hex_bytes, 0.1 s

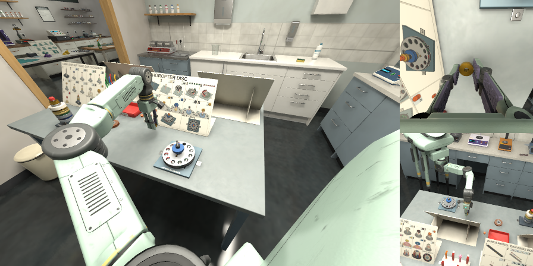R -246 422 576, -1 100 0, -35 0 -94, 28. Base. Head -34 40. Camera 492, 0 64 76, 100 0 0

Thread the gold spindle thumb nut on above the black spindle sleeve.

8608317B280D7FC615FFD800800800800800
